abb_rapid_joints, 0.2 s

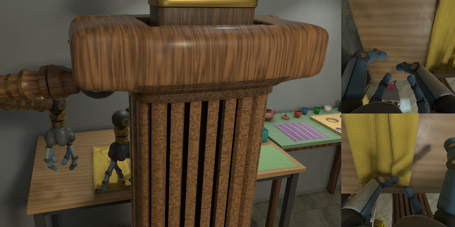R joints 6 74 -115 109 -114 73 65, 417 130 45, 0 0 -100, -71 -70 0, 32, tips 0 -9 178, 140 0 160, 0 42 178, -140 0 160. L joints 77 84 -117 124 -111 71 3, 488 389 111, 0 0 -100, 66 -75 0, 28, tips 0 5 176, 55 0 179, 0 -42 179, -55 0 179. Torso joints 410. Base. Camera -889 321 872, 89 -28 -37, -29 -96 3
T_ROB_R: MoveAbsJ [6.3,74.3,-115.1,108.6,-114.1,72.5,64.8], vmax, fine, tool0;
T_ROB_R: g_MoveTo 31.9;
T_ROB_R: Set_thumb [0.0,-9.5,178.5];
T_ROB_R: Set_index [140.4,0.0,160.4];
T_ROB_R: Set_middle [-0.5,42.0,178.5];
T_ROB_R: Set_ring [-140.4,0.1,160.4];
T_ROB_L: MoveAbsJ [77.5,84.2,-117.3,124.0,-111.1,71.1,2.8], vmax, fine, tool0;
T_ROB_L: g_MoveTo 28.1;
T_ROB_L: Set_thumb [0.0,5.4,175.7];
T_ROB_L: Set_index [55.0,-0.1,179.1];
T_ROB_L: Set_middle [0.0,-42.3,179.2];
T_ROB_L: Set_ring [-54.5,0.0,179.0];
Set_torso [409.8];
Set_base [0.0,0.0,0.0];

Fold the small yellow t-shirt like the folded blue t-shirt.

T_ROB_R: Set_thumb [0.0,-9.9,179.4];
T_ROB_R: Set_index [140.2,0.0,161.1];
T_ROB_R: Set_middle [-0.5,41.3,178.5];
T_ROB_R: Set_ring [-140.3,0.1,160.5];
T_ROB_L: MoveAbsJ [80.5,83.9,-119.4,127.0,-113.7,70.8,6.0], vmax, fine, tool0;
T_ROB_L: g_MoveTo 28.6;
T_ROB_L: Set_thumb [0.0,5.9,176.1];
T_ROB_L: Set_index [55.0,-0.1,179.4];
T_ROB_L: Set_middle [0.0,-42.7,179.3];
T_ROB_L: Set_ring [-55.1,0.0,179.5];
Set_base [0.0,0.1,0.0];
